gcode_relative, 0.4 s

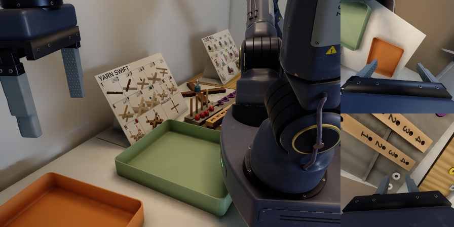R -127 -651 73, 1 0 -100, 8 -100 0, 45. L 418 324 405, 0 0 -100, 0 100 0, 110. Base. Camera 226 628 540, 12 -90 -42, -99 -12 -3

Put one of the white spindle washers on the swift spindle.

T1 G91 G1 X-13.4 Y4.1 Z-15.5 A0.0 B0.0 C0.6 S44.8
